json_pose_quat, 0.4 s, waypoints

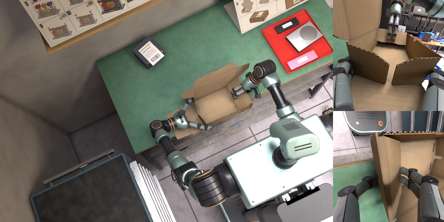R 443 -101 860, 2 41 -91, 7 91 41, 46, tips 0 -31 145, 12 31 146, -12 32 147. L 451 100 849, 0 -98 -19, -100 -2 8, 126, tips 0 90 136, 12 -80 143, -12 -82 142. Base. Camera -19 261 2571, 30 0 -95, -41 -90 -13
{"right": {"position": [0.443, -0.101, 0.860], "rotation": [0.005, 0.037, 0.977, 0.209], "gripper": 0.046, "thumb": [0.000, -0.031, 0.145], "index": [0.012, 0.031, 0.146], "middle": [-0.012, 0.032, 0.147]}, "left": {"position": [0.451, 0.100, 0.849], "rotation": [0.467, 0.570, -0.522, 0.429], "gripper": 0.126, "thumb": [0.000, 0.090, 0.136], "index": [0.012, -0.080, 0.143], "middle": [-0.012, -0.082, 0.142]}, "base": [0.000, 0.000, 0.000]}

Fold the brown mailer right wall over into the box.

{"right": {"position": [0.442, -0.104, 0.856], "rotation": [0.005, 0.037, 0.977, 0.210], "gripper": 0.028, "thumb": [0.000, -0.026, 0.144], "index": [0.012, 0.027, 0.145], "middle": [-0.012, 0.027, 0.146]}, "left": {"position": [0.451, 0.099, 0.849], "rotation": [0.469, 0.570, -0.522, 0.428], "thumb": [0.000, 0.088, 0.137], "index": [0.012, -0.077, 0.144], "middle": [-0.012, -0.080, 0.143]}}
